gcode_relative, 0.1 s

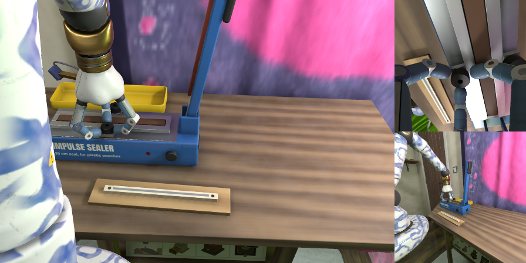R 445 96 84, 1 0 -100, 80 -60 0, 30, tips 0 -23 133, 20 12 133, -20 12 132. Base. Camera -34 -162 527, 75 12 -65, 18 -98 3

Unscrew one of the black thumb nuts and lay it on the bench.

G91 G1 X0.0 Y0.0 Z0.0 A0.4 B0.1 C-12.6 S29.2
